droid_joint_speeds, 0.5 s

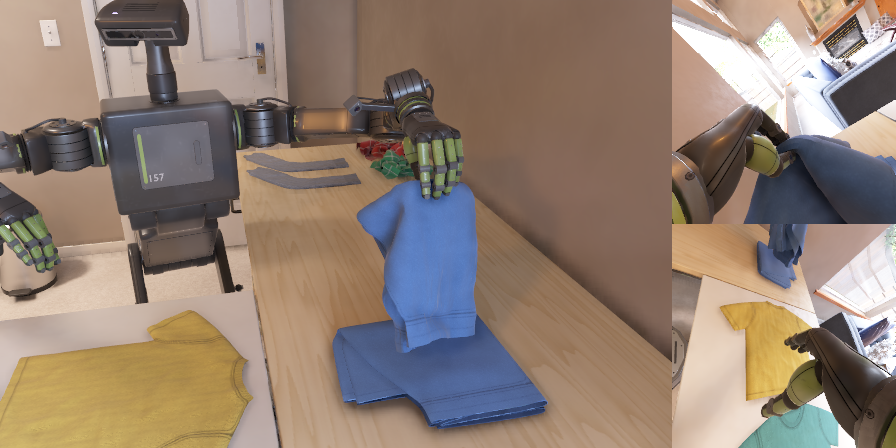R joints 88 80 -65 115 107 -74 -12, 402 -290 984, 1 -1 -100, 65 76 0, 96, tips 15 -12 123, 21 106 124, 4 106 125, -13 107 122, -28 104 102. L joints 95 56 -69 81 71 -51 18, 661 331 1096, 48 -8 -87, -86 15 -49, 4, tips 15 -30 124, 21 -49 125, 4 -48 126, -13 -48 122, -27 -49 110. Torso joints 310. Base. Camera 1402 -104 1423, -85 32 -41, 36 93 -2

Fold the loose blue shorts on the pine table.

[0.00, 0.00, 0.00, 0.00, 0.00, 0.00, 0.00, 0.00, 0.000, 0.000, 0.000, 0.000, 0.000, 0.000, 0.000, 0.000, 0.000, 0.000, 0.000, 0.000, 0.000, 0.000, 0.000, 0.02, -0.34, -0.07, -0.55, 0.04, 0.21, -0.23, 1.00, 0.000, 0.000, 0.000, 0.000, 0.000, 0.000, 0.000, 0.000, 0.000, 0.000, 0.000, 0.000, 0.000, 0.000, 0.000, -0.001, 0.000, 0.000, 0.000]
